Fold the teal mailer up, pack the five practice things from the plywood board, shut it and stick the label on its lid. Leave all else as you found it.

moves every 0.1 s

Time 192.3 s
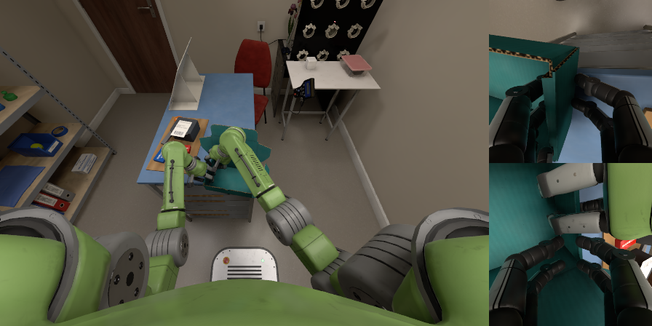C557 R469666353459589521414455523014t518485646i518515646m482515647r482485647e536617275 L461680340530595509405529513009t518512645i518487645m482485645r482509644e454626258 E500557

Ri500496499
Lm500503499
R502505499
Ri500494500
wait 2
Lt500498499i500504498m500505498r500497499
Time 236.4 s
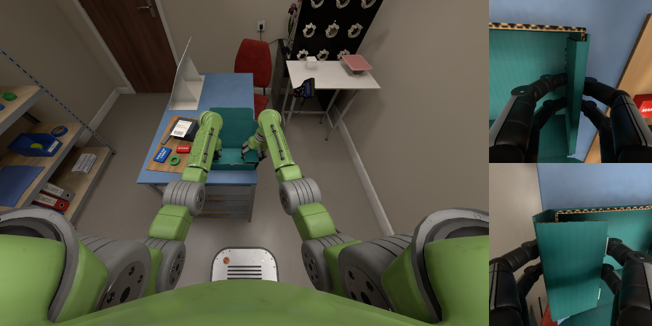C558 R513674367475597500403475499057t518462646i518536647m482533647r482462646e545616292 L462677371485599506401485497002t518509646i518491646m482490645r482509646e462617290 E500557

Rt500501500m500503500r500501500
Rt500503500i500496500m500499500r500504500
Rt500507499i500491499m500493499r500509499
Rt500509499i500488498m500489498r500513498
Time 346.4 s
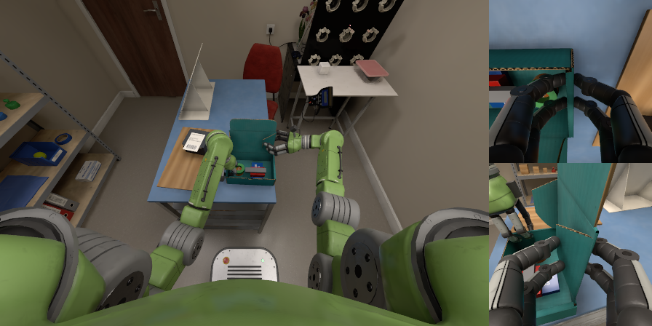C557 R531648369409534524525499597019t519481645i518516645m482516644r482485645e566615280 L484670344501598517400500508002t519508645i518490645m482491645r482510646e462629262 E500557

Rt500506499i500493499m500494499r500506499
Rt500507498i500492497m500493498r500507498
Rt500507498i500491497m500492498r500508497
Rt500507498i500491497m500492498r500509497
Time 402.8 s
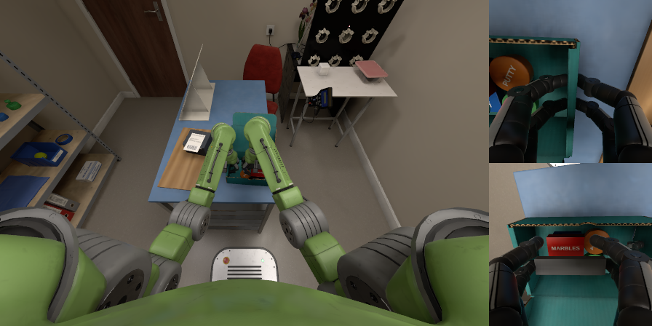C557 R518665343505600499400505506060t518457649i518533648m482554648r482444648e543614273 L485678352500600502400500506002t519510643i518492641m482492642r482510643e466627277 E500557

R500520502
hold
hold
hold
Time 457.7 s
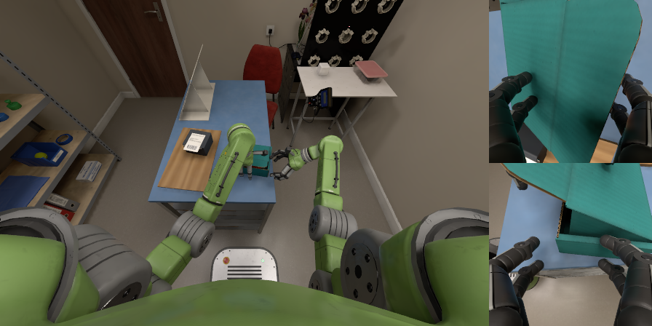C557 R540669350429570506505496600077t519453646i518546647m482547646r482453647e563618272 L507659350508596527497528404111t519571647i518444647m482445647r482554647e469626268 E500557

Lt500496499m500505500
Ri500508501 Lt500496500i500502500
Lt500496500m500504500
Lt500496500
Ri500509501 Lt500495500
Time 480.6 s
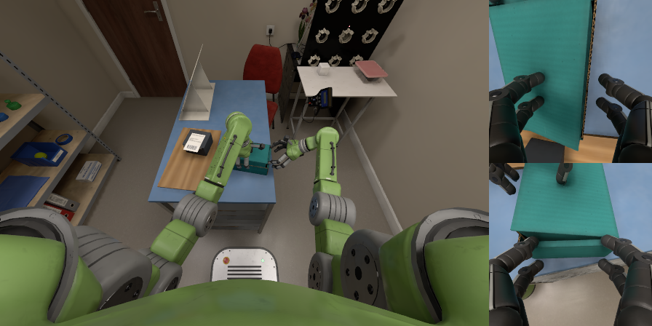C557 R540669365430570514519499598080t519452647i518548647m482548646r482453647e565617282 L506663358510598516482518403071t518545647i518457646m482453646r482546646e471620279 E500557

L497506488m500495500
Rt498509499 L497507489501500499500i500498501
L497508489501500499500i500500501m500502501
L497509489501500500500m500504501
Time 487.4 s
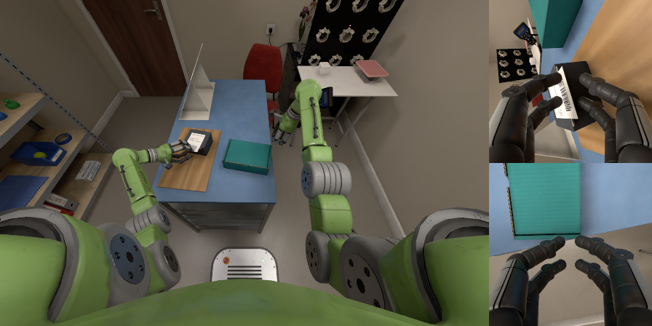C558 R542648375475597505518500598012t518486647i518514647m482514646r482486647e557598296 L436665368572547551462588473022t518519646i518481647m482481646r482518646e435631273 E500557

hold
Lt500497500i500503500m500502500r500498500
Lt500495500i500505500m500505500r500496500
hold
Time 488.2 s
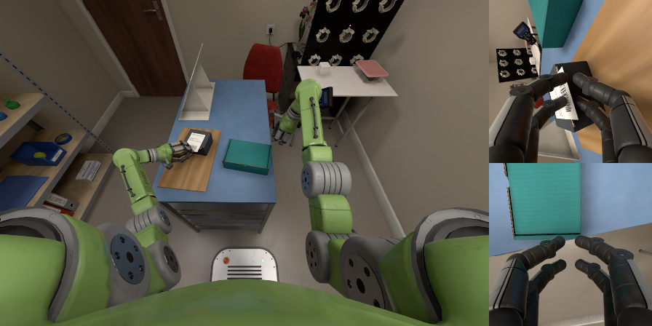C558 R542648375475597505518500598012t518486647i518514647m482514646r482486647e557598296 L436665368572547551462588473004t518509647i518489647m482489647r482512646e435631273 E500557

Lt500495500i500505500m500505500r500496500
Lt500495500i500505500m500501500r500496500
Li500505500r500496500
Lm500499499r500495500
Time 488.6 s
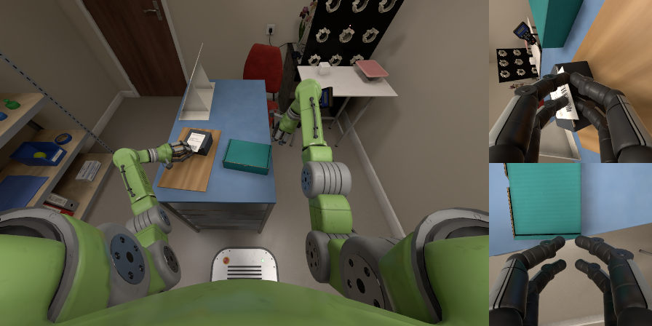C557 R542648375475597505518500598012t518486647i518514647m482514646r482486647e557598296 L436665368572547551462588473000t518506647i518492648m482490647r482508647e435631273 E500557

Lt500498499i500504498m500504498r500498499
Lt500496498i500507497m500507498r500496498
Li500507496m500507498r500497498
Li500507497
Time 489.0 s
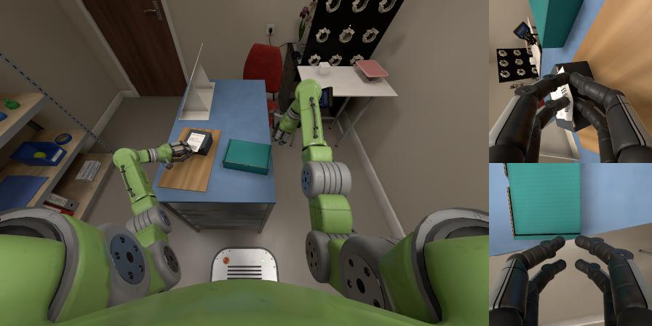C557 R542648375475597505518500598012t518486647i518514647m482514646r482486647e557598296 L436665369572547551462588473000t518505647i518493647m482492646r482507646e435631273 E500557

L500498498
L498492491
L497485484
L496477478
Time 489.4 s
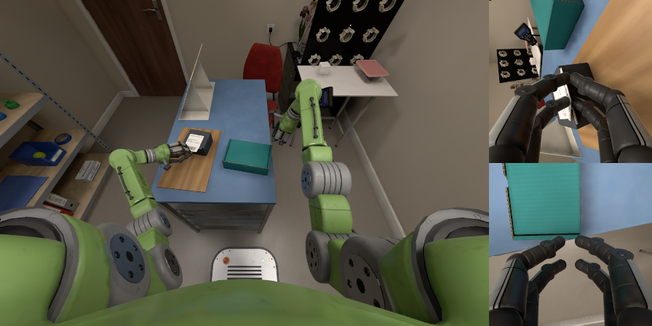C558 R542648375475597505518500598012t518486647i518514647m482514646r482486647e557598295 L435661364572547551462588473000t518505647i518493647m482493646r482507646e436631270 E500557

L495469477i500506497
L495464478t500497498
L500464482
L519473496
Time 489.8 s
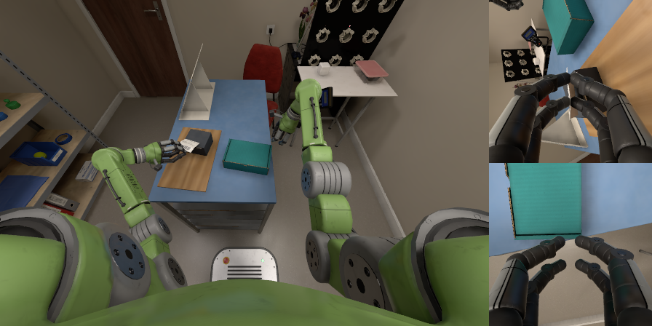C557 R542648376475597505518500598012t518486647i518514647m482514646r482486647e557598296 L435648357571547552462588473000t518506646i518493647m482493646r482507646e438630266 E500557

L541485511500500499500i500505498
L554493519
L556494519t500497499
L556495515i500504498
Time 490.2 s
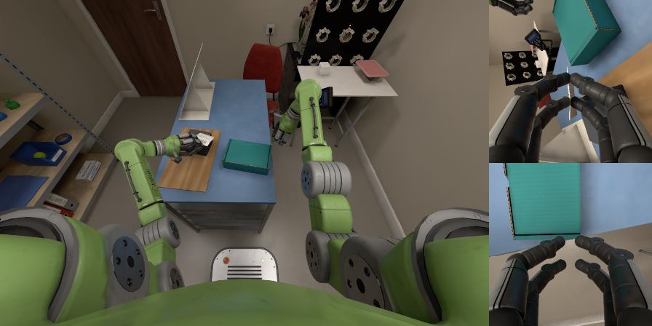C558 R542648375475597505518500598012t518486647i518514647m482514646r482486647e556598296 L455645365571547552462588472000t518506646i518493647m482493646r482507646e444631265 E500557

L556495512500499500500
L557498508t500497498
L558500505
L557502500501499499500
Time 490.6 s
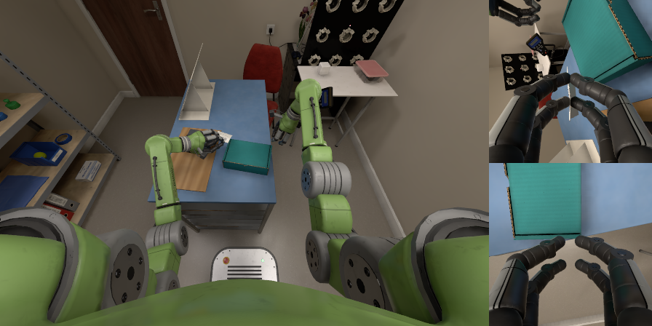C557 R542648375475597505518500598012t518486647i518514647m482514646r482486647e556598296 L479645369571548552462588472000t518506646i518493646m482493646r482507646e451633263 E500557

L556502497t500498499
L555503489
L553503481501499500500
L550505472
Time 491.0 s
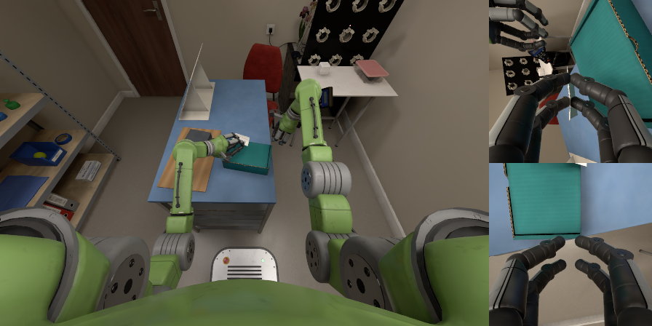C558 R542648375475597505518500598012t518486647i518514647m482514646r482486647e556598296 L501646364570547554462588472000t518506646i518493646m482493646r482507646e456635256 E500557

L545505469
L528503478500500499500
L511500491
hold
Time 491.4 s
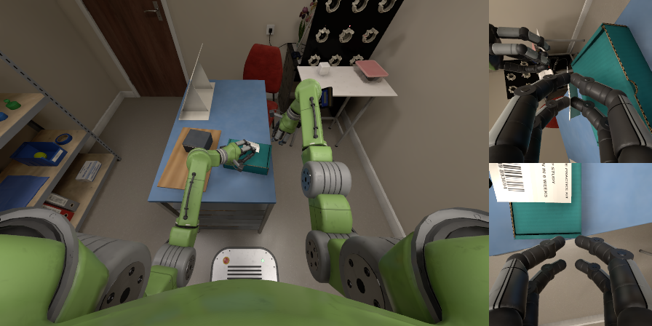C557 R542648376475597505518500598012t518486647i518514647m482514646r482486647e556598296 L510648358570547554463588472000t518506646i518493646m482493646r482507646e457636249 E500557

hold
L499500500
hold
R499498497 L499499498
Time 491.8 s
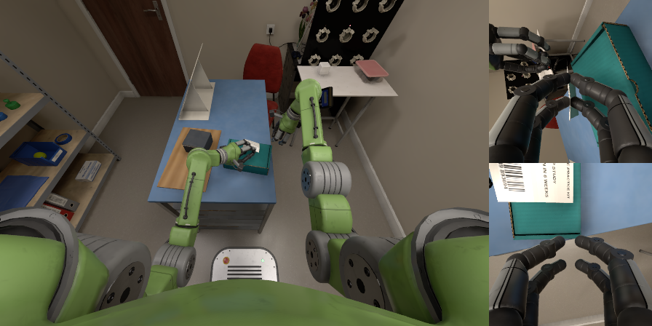C557 R542648375475597505518500598012t518486647i518514647m482514646r482486647e556598296 L510648357570547554463588471000t518506646i518493646m482493646r482507646e457636249 E500557

hold
L499499499
R500499499
hold
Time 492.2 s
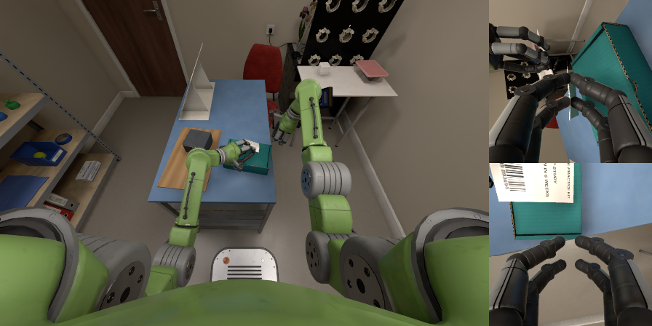C557 R542648375475597505518500598012t518486647i518514647m482514646r482486647e556598296 L510648357570547554463588472000t518506646i518493646m482493646r482507646e457636249 E500557

Li500503498
hold
R490501500500500498500t500499500i500501500m500501500r500499500 L499505498t500498499
R471504502499500495500 L499514496
R457507503498500492500 L499522495
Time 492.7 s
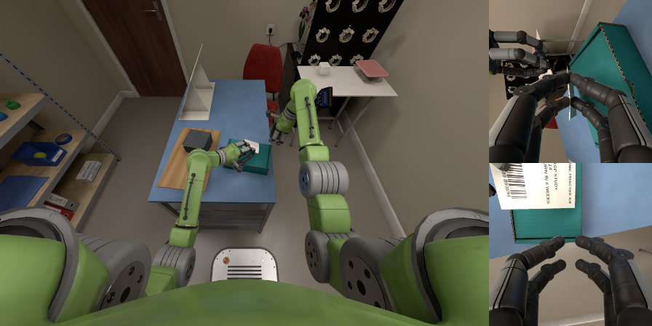C557 R537649376478597504518500598013t518485647i518514647m482514646r482485647e553598297 L510650357570547554463588472000t518506646i518493646m482493646r482507646e457636248 E500557

R452509504498500491500 L498522495
R456513503499500491500 L498521495
R462518502499500492500 L499518495i500504499
R471522500499500493500 L500513495
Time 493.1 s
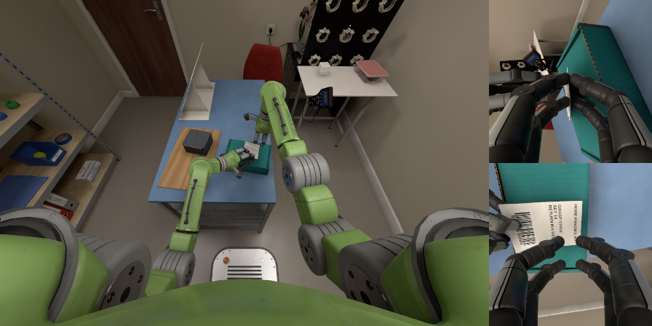C557 R520654377490600501518501598014t518485647i518515647m482515646r482485647e543596301 L510659355570547554463589471000t518506646i518493646m482493646r482507646e457638245 E500557

R481525499500500493500 L500507496
R490525499500500494500
R495524499500500496500 L501499499
R499517499500500497500
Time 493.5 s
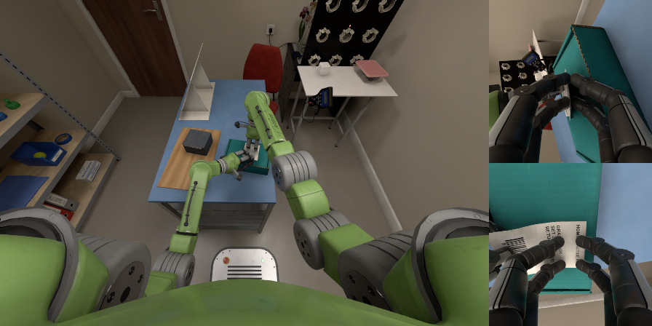C557 R515665377499600500518500598013t518485647i518514647m482514646r482485647e538599303 L510661355570547554463588472000t518506646i518493646m482493646r482507646e457639244 E500557

R500509498
Rm500502501
Ri500502501
hold
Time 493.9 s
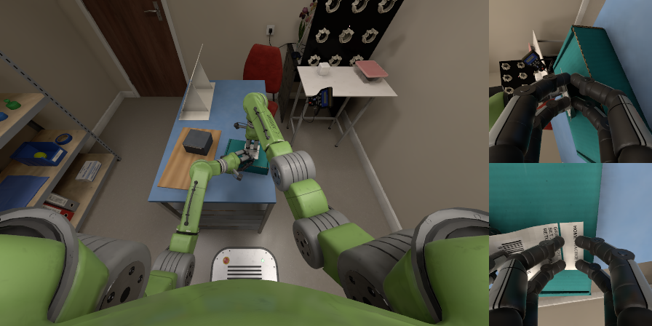C557 R515665378500600501518499598013t518485647i518514646m482514646r482485646e537599304 L510661355570547554463589472000t518506646i518493646m482494646r482507646e457639245 E500557

hold
Ri500503501m500502501 L501498500t500499499i500503499m500503499r500497499
L501497500t500502499i500499499m500500499r500499499
Rm500503502 L502496500t500509500i500492500m500493500r500506500
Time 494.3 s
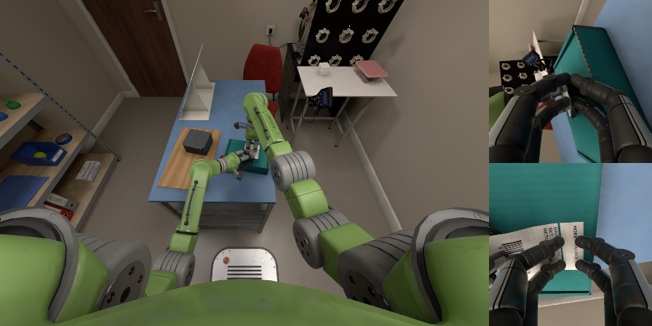C557 R515665378500600501518499598013t518485647i518514646m482514646r482485646e537599304 L510660355570547554463589472000t518507646i518493646m482494646r482508646e457639246 E500557

Ri500503502 L502496499t500506501i500494501m500495501r500503500
L502496499t500509501i500490501m500491501r500508500
Ri500504502 L501496499t500504501i500495501m500495501
Rm500504502 L501496499t500508500i500491500m500491500r500511499
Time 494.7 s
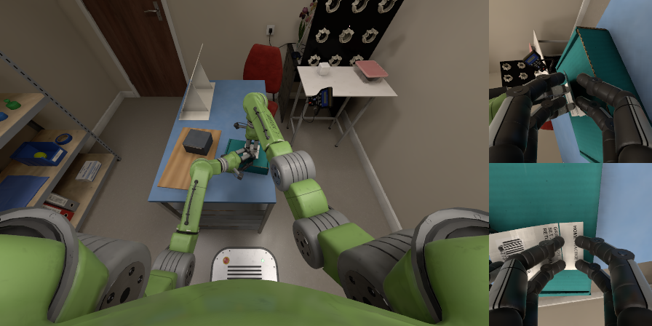C557 R515665378500600501518499598013t518485647i518514646m482514646r482485646e537599304 L510659355570546554463589472016t518516647i518484647m482486646r482517647e457638246 E500557

L501497498t500507500i500493500m500492500r500510499
L500498496
Ri500505502m500505502 L498499493t500502500r500504498
L497499490i500500499r500500498
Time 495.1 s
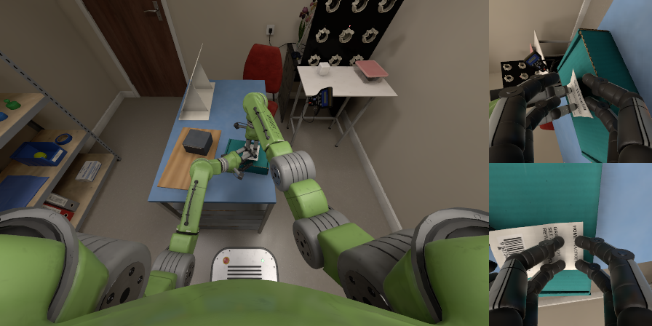C557 R514665378500600501518499598013t518485647i518513646m482513646r482485646e537599304 L511658354571546554463589472029t518523647i518477647m482479646r482528647e457638245 E500557

Ri500506503 L497499488t500499500i500501500r500498498
Rm500506503r500500501 L497500488r500496498
Ri500507503m500507503 L497500487r500494498
Ri500508503 L496500487r500493498
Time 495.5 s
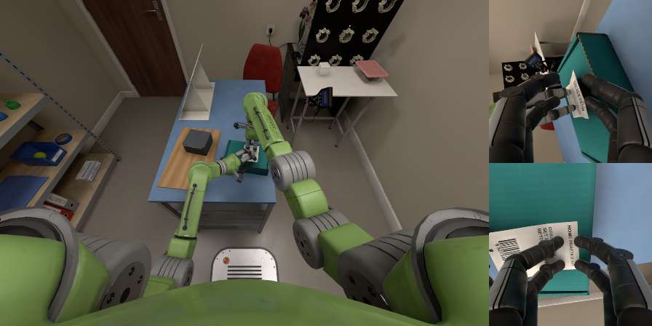C557 R514665378500600501518499598013t518485647i518513646m482513646r482484647e537599304 L510658351571546554463589472028t518522647i518478647m482478646r482527647e456638241 E500557

Rm500508503 L496499488r500494498
Lr500495498
Ri500507502 L500500498
Ri500507502m500507502 Lr500497499
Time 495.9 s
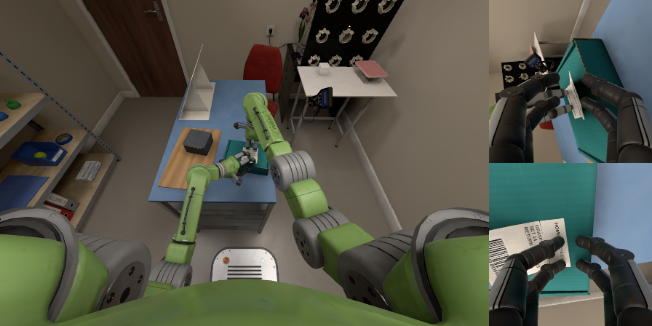C557 R514665378500600501518499598013t518485647i518514647m482515647r482485647e537599304 L510658349571546554463589472028t518522647i518478647m482478646r482522645e456638239 E500557

hold
R502507498 L500500500r500498500
R502496498i500507502 L501500503
R502485498 L501500506t500497500i500503500m500503500r500502501
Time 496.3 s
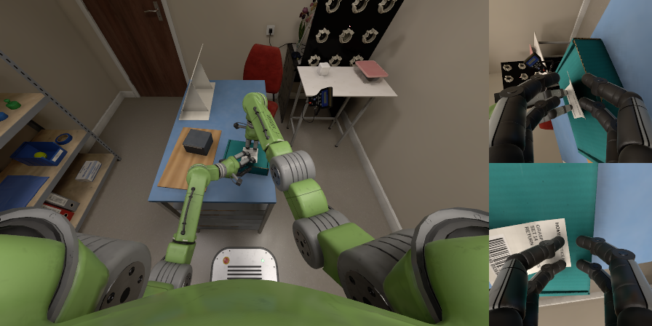C557 R515664378501600500518500598016t518485647i518517647m482517647r482485647e537599304 L510658349570546554463589472028t518522647i518478647m482478646r482520645e456638239 E500557

R502483500i500504501m500503501 Lt500495500i500506500m500505500r500504501
Ri500497499m500496499r500500499 L501499501t500495500r500504501
Ri500495498m500495498 L501499498t500495500i500506500m500505500
Ri500495498m500495498 Lt500495500i500506500m500505500
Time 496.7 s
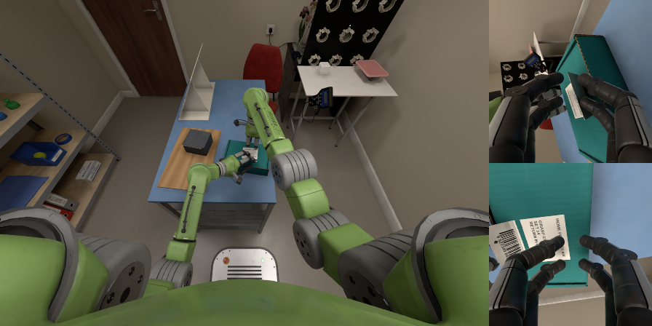C557 R515660377500600500518500598017t518485647i518518647m482518648r482485647e537597303 L510658349570547554463588472016t518516647i518484647m482483647r482523646e456638239 E500557

Ri500497499 Lt500495500i500506500m500505500
Lt500495500i500506499m500505500
Lt500495500i500506499m500505500
Lt500495500i500505500m500505500
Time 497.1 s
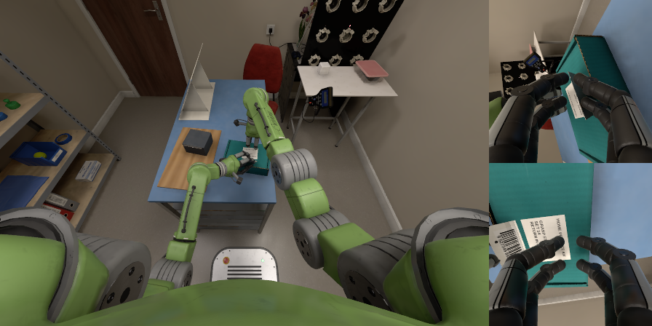C557 R515660377500600500518500598014t518485647i518515646m482515647r482485646e537596303 L510658349570547554463588472003t518510647i518491646m482489647r482523646e456638240 E500557

Lt500495500i500505500m500505500
Lt500496500m500505500
Lt500497498i500504498m500504498r500497499
R500500501 Lt500495497i500509496m500507496r500492498
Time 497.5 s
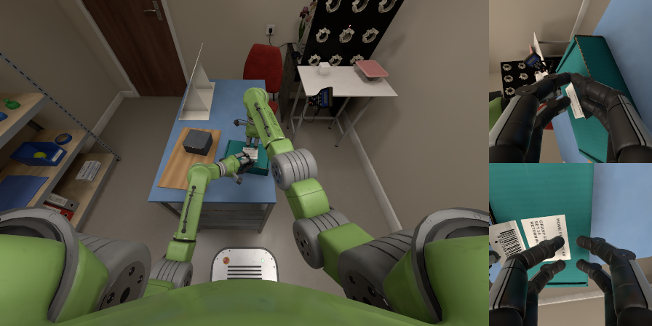C557 R515660377500600500518500598014t518485647i518515646m482515646r482485646e537597303 L510658349570547554463588472000t518506647i518493647m482494646r482523646e456638240 E500557

R500500511 Lt500497498i500505497m500502498r500496499
R501501521500499500500 Lt500496499i500506498m500502500r500496500
R501504518
R501508507
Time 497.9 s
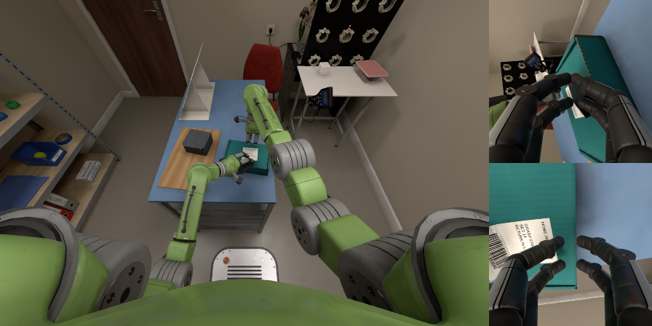C557 R515661384500600499517500599014t518485647i518515646m482515646r482485646e536593310 L510658350570547554463588471000t518506647i518494647m482497645r482518645e456638240 E500557

R500509500
R501509498 Lr500499500
R501509498
R501509499 Lm500501499
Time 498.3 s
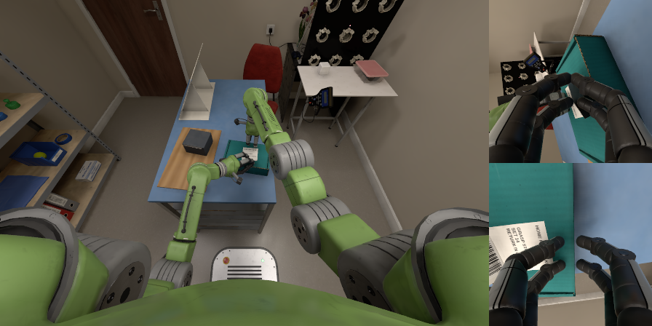C557 R515665384500600500517500599014t518485647i518515646m482515646r482485646e536595310 L510658349570547554463588472000t518506647i518494647m482497645r482518645e456638240 E500557

R501508499
R501508499500500500500 L501499501
Rr500500501 L501493505m500501500
L502486508
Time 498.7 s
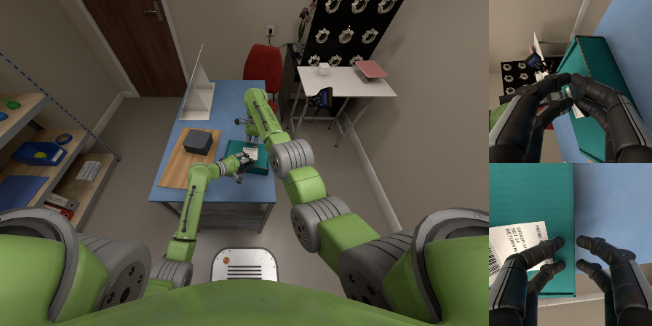C557 R515665385500600500517500599014t518486646i518515646m482515646r482485646e536595311 L510657351570547554463589472000t518506647i518494647m482497645r482518645e457638242 E500557

Rt500499501 L502483509t500497498i500505498
L503485509
L502486509
Rr500500502 L502488508
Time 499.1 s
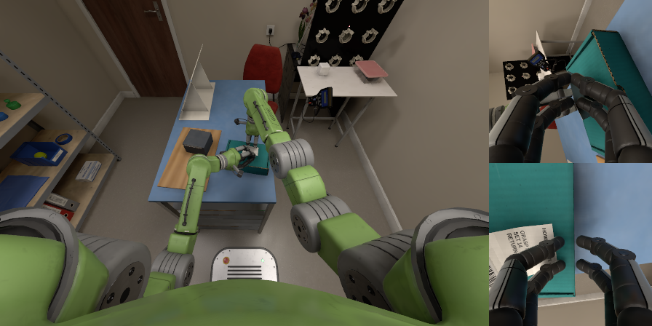C557 R515665385500600500517500599014t518485646i518515646m482515646r482485646e536595311 L510650354570546554463589472000t518507646i518494647m482498645r482517645e457637246 E500557

Re499517499 L501493504e500505506
hold
hold
hold
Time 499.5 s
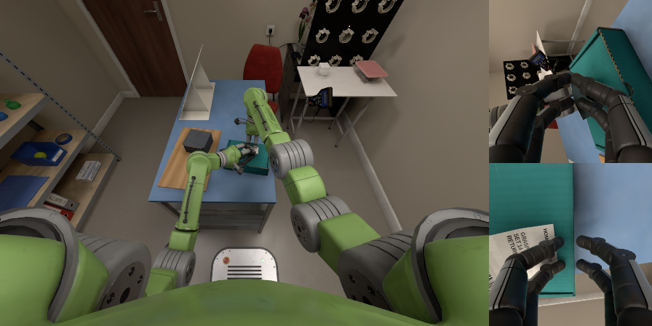C557 R515665385500600500517500599014t518485647i518515646m482515646r482485647e536595311 L511649355570547554463589472000t518507646i518494647m482498645r482517645e457638248 E500557

hold
hold
L501500501i500504498
L501500502t500497499
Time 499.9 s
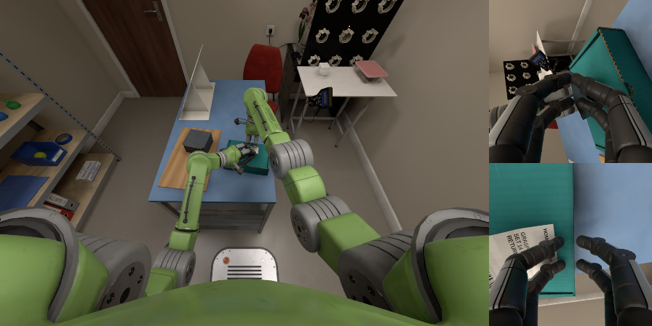C557 R515665385500600500517500599014t518485647i518515646m482515646r482485647e536596311 L511649355570546554463589472000t518507646i518494647m482498645r482517645e457638248 E500557

hold
hold
hold
R501492499t501499501e501507498 Lt500499498i500502498m500499500e500499500
